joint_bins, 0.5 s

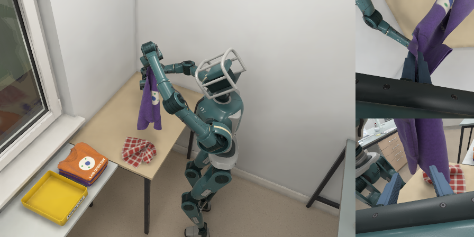R joints 67 54 -78 64 -22 98 -103, 458 -248 252, -33 93 -18, 94 34 0, 53. L joints 136 4 -96 55 -30 86 7, 419 -101 602, -4 -54 -84, 80 49 -35, 3. Torso joints 450. Base. Camera 191 1342 1649, 3 -71 -70, -99 -12 7

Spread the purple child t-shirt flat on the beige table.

119 128 130 159 128 105 132 112 128 128 128 128 128 128 128 12 128 128 128 128
